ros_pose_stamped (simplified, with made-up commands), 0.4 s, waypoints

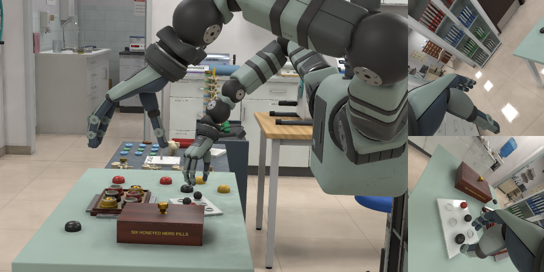R 393 -313 66, -1 1 -100, 60 80 0, 42, tips 13 12 105, 20 67 105, 6 67 105, -8 33 55. L 468 377 309, 0 0 -100, -100 0 0, 81, tips 13 10 103, 18 -89 104, 3 -89 105, -11 -90 102. Base. Camera 329 1215 482, 3 -98 -19, -100 -4 3
right_pose: {position: {x: 0.3933, y: -0.3132, z: 0.0660}, orientation: {x: -0.317, y: -0.948, z: -0.001, w: 0.006}}
right_gripper: {position: 0.0420}
right_thumb: {thumb_x: 0.0128, thumb_y: 0.0121, thumb_z: 0.1048}
right_index: {index_x: 0.0195, index_y: 0.0666, index_z: 0.1053}
right_middle: {middle_x: 0.0056, middle_y: 0.0666, middle_z: 0.1054}
right_ring: {ring_x: -0.0082, ring_y: 0.0334, ring_z: 0.0555}
left_pose: {position: {x: 0.4680, y: 0.3765, z: 0.3088}, orientation: {x: 0.707, y: -0.707, z: -0.001, w: 0.001}}
left_gripper: {position: 0.0806}
left_thumb: {thumb_x: 0.0126, thumb_y: 0.0103, thumb_z: 0.1033}
left_index: {index_x: 0.0177, index_y: -0.0890, index_z: 0.1043}
left_middle: {middle_x: 0.0034, middle_y: -0.0895, middle_z: 0.1053}
left_ring: {ring_x: -0.0106, ring_y: -0.0901, ring_z: 0.1021}
base: {forward: 0.0000, left: 0.0000, turn_left: 0.000}

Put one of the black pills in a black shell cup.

right_pose: {position: {x: 0.3948, y: -0.3122, z: 0.0329}, orientation: {x: -0.317, y: -0.948, z: -0.001, w: 0.006}}
right_gripper: {position: 0.0305}
right_thumb: {thumb_x: 0.0128, thumb_y: 0.0186, thumb_z: 0.1049}
right_index: {index_x: 0.0195, index_y: 0.0605, index_z: 0.1053}
right_middle: {middle_x: 0.0056, middle_y: 0.0598, middle_z: 0.1054}
right_ring: {ring_x: -0.0083, ring_y: 0.0334, ring_z: 0.0546}
left_pose: {position: {x: 0.4680, y: 0.3766, z: 0.3089}, orientation: {x: 0.707, y: -0.707, z: 0.000, w: 0.000}}
base: {forward: -0.0005, left: -0.0002, turn_left: 0.000}
